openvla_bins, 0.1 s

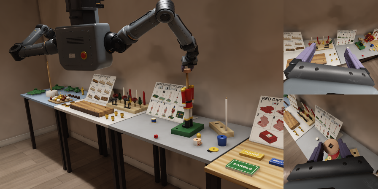R 306 -175 1902, -2 45 89, 99 -9 7, 49. L -553 -409 2302, 85 33 42, 37 19 -91, 94. Base. Camera 1532, -7 -97 -23

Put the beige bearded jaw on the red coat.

128 128 128 128 128 128 105 128 128 128 128 128 128 255 128 128 128
